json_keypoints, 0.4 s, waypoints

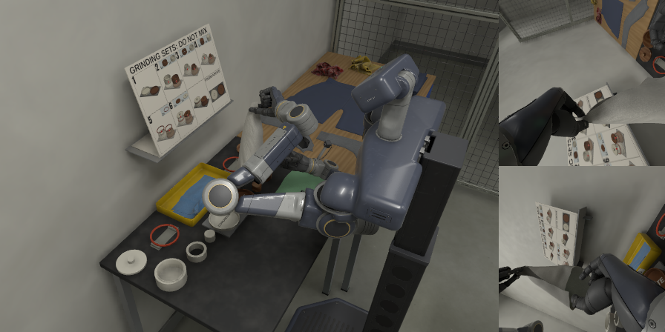R 396 -130 244, 14 85 51, 99 -16 0, 20, tips 15 22 124, 15 71 126, 7 43 75, -10 40 66, -21 39 59. L 446 -8 495, 93 7 -37, -13 98 -13, 0, tips 13 -40 125, 16 -52 126, 7 -45 63, -10 -43 56, -22 -42 51. Base. Camera -92 982 1170, 38 -68 -63, -87 -49 1
{"right": {"points": [379.8, -232.1, 183.4, 376.5, -126.9, 244.3, 415.8, -133.2, 244.4], "thumb": [15.1, 22.2, 124.3], "index": [15.0, 70.6, 125.7], "middle": [6.7, 43.5, 74.5], "ring": [-9.7, 40.4, 66.2], "little": [-20.9, 39.3, 59.4]}, "left": {"points": [334.3, -16.8, 539.4, 444.3, 1.5, 493.9, 446.8, -18.1, 496.6], "thumb": [13.5, -40.3, 125.1], "index": [16.5, -51.8, 125.7], "middle": [6.7, -44.8, 62.7], "ring": [-10.2, -43.3, 55.8], "little": [-21.8, -42.0, 50.7]}, "base": [0.0, 0.0, 0.000]}

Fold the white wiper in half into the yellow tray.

{"right": {"points": [409.5, -214.7, 182.7, 393.2, -113.2, 247.0, 427.8, -113.6, 247.0], "thumb": [15.1, 25.9, 124.3], "index": [15.0, 66.6, 125.2], "middle": [5.7, 43.5, 74.4], "little": [-21.5, 39.4, 58.9]}, "left": {"points": [334.4, -17.0, 539.4, 444.4, 1.3, 493.9, 446.9, -18.3, 496.6], "thumb": [15.6, -53.1, 120.9], "index": [18.4, -39.4, 120.9], "middle": [6.7, -44.8, 62.6], "ring": [-10.3, -43.6, 55.6], "little": [-21.2, -41.3, 51.2]}}
